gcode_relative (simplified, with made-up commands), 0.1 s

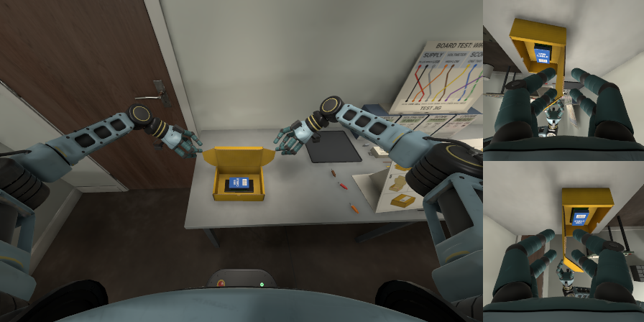R 577 -157 974, -2 64 -77, -100 -2 1, 25, tips 19 -20 131, 19 21 131, -19 21 131, -19 -19 131. L 563 182 973, 9 -64 -77, 99 17 -2, 21, tips 19 19 131, 19 -19 131, -19 -18 131, -19 18 131. Base. Head 0 52. Camera 130 0 1453, 61 0 -79, 0 -100 0

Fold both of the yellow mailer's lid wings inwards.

T1 G91 G1 X0.0 Y5.4 Z-6.9 A0.0 B-0.4 C-0.2 S18.5
T1 M100 (thumb) 0.0 1.2 0.0
T1 M100 (index) 0.0 -1.5 0.0
T1 M100 (middle) 0.0 -1.0 0.0
T1 M100 (ring) 0.0 1.3 0.0
T2 G91 G1 X0.6 Y-5.9 Z-6.6 A0.0 B-0.6 C0.2 S12.8
T2 M100 (thumb) 0.0 -1.5 0.0
T2 M100 (index) 0.0 1.3 0.0
T2 M100 (middle) 0.0 1.6 0.0
T2 M100 (ring) 0.0 -1.5 0.0
